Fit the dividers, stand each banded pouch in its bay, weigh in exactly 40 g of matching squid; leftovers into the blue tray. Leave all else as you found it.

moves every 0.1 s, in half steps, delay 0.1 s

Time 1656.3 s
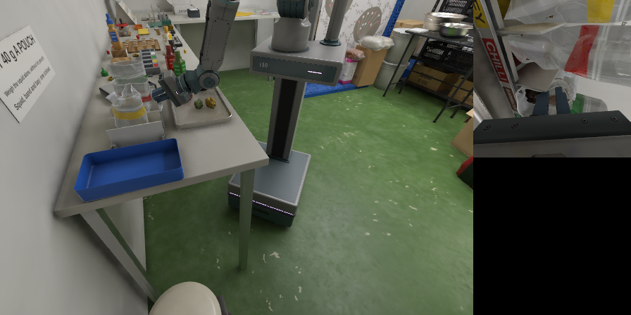C541 R424586422406534493468408480011e510485413

hold
hold
hold
hold
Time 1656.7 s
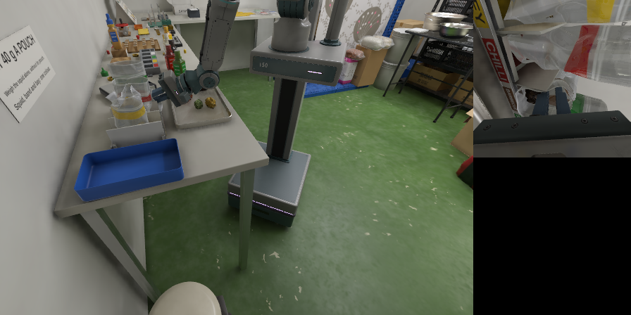C541 R424586422406534493468408480011e510485413

hold
hold
hold
hold
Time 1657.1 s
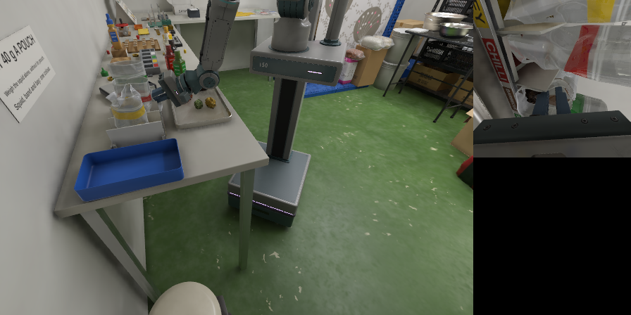C541 R424586422406534493468408480011e510485413

hold
hold
hold
hold
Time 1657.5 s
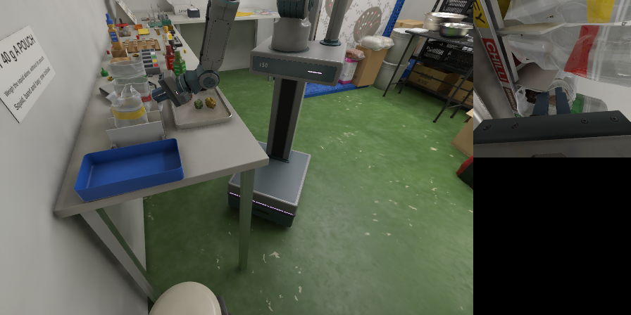C541 R424586422406534493468408480011e510485413

hold
R497488499499500498500
R496478500500498496500
R494472501499498494500
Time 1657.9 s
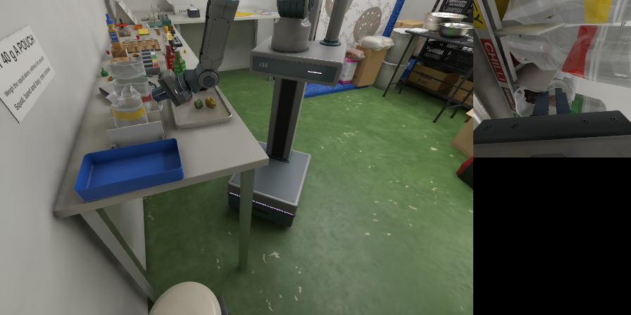C541 R424585422407535492467408480011e510484414

R494474501501498493500
R492474497500498491500e507466517
R492474497500498491500
R490474498502498488500
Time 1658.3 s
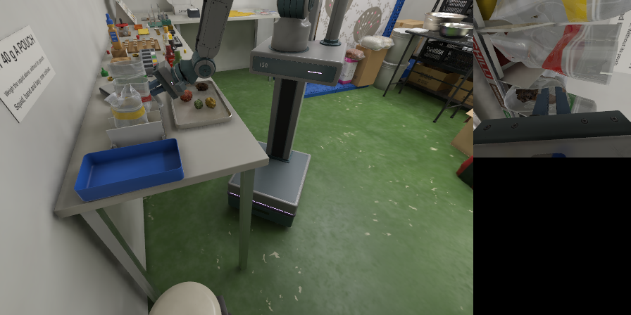C541 R423580422408539491463410479011e510477417

R491476500502498488500
R489474500501498487500
R491476500501498487500
R493484499
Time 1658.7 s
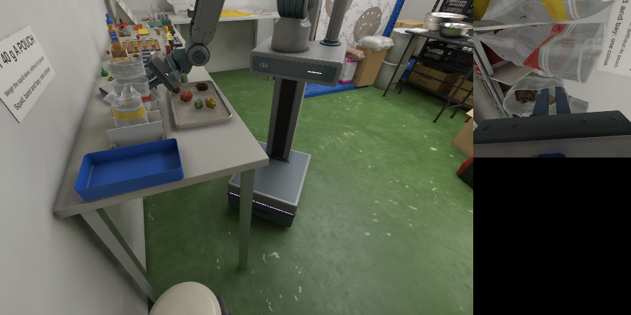C541 R421575422413548490455414478011e511469422

hold
hold
hold
hold
